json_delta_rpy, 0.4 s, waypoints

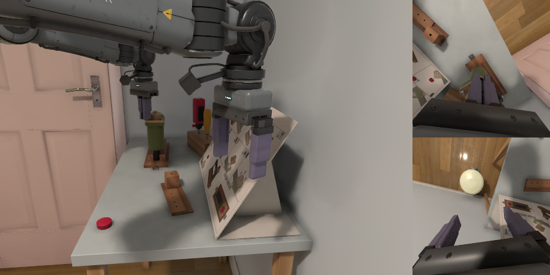R 253 -240 239, 0 0 -100, 0 100 0, 94. L 271 322 195, 0 0 -100, -37 93 0, 8. Base. Camera -11 -576 414, 49 82 -31, 86 -51 2

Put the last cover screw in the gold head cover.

{"left": {"position": {"x": 0.0, "y": 0.0, "z": -1.6}, "rotation": {"roll": 0.0, "pitch": -0.1, "yaw": 0.0}, "grip": 0.22}, "base": {"forward": -0.1, "left": 0.0, "turn_left": 0.0}}
